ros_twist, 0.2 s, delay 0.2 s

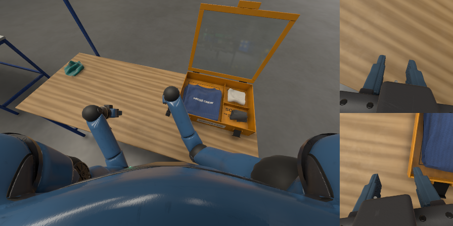R 535 -6 173, 44 0 -90, 0 -100 0, 59. L 456 339 162, 51 0 -86, 0 -100 0, 39. Base. Head 0 60. Camera 96 -1 788, 50 0 -87, 0 -100 0

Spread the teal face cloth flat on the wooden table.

right_twist: {linear: {x: 0.000, y: 0.000, z: 0.000}, angular: {x: 0.00, y: 0.00, z: 0.00}}
right_gripper: {position: 0.059}
left_twist: {linear: {x: 0.000, y: 0.000, z: 0.000}, angular: {x: 0.00, y: 0.00, z: 0.00}}
left_gripper: {position: 0.039}
cmd_vel: {linear: {x: 0.037, y: 0.191}, angular: {z: -0.06}}
head: {pan: 0.00, tilt: 0.00}
